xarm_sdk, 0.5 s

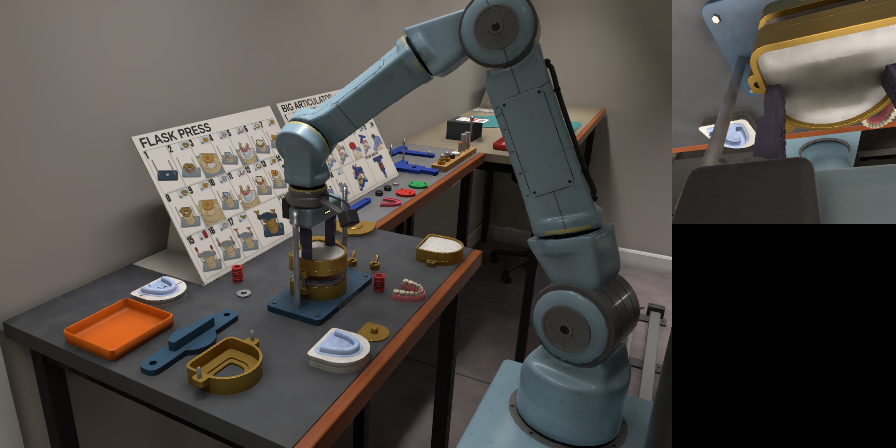R 497 37 95, 0 0 -100, 0 -100 0, 65. Camera 4 786 483, 47 -81 -35, -86 -51 0
arm.set_servo_cartesian([496.8, 37.0, 94.8, -179.8, 0.0, -0.1])
arm.set_gripper_position(771)

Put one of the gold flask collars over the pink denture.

arm.set_servo_cartesian([496.0, 37.6, 84.0, -180.1, 0.0, -0.1])
arm.set_gripper_position(843)
